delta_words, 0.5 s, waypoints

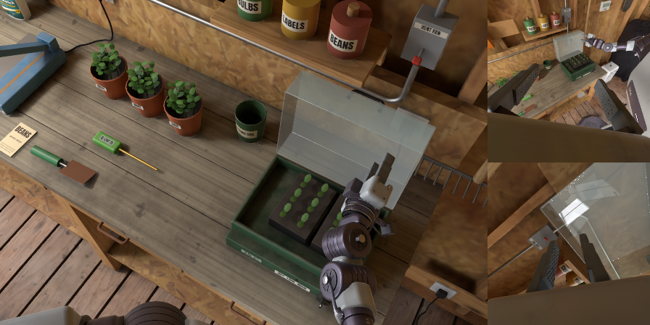R 291 911 560, 47 10 88, -34 94 8, 38. L -475 609 333, 83 38 41, 34 25 -91, 104. Camera 1237, -1 85 52, 100 1 0

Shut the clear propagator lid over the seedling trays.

R right 45 up 10 away 26 tipnear 9 ccw 2 tipright 17 L near 1 tipaway 0
